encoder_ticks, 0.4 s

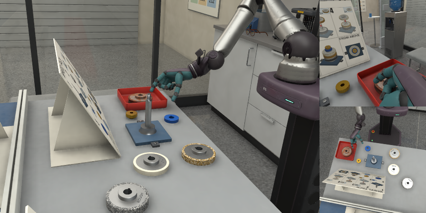R joints 99 63 54 128 -12 -32 -4, 448 -249 73, 61 29 -74, 57 -80 16, 57, tips 14 -2 125, 15 96 125, 6 44 74, -10 40 66, -21 39 59. Torso joints 717. Base. Camera 935 792 504, -38 -84 -39, -92 40 5
3174,2765,2659,3506,1908,1684,2004,57,14,-2,125,15,96,125,6,44,74,-10,40,66,-21,39,59,717,0,0,2048

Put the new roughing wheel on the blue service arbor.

2998,2786,2657,3609,2029,1459,1967,56,15,-2,125,15,95,125,6,44,74,-10,40,65,-21,39,59,718,0,0,2048
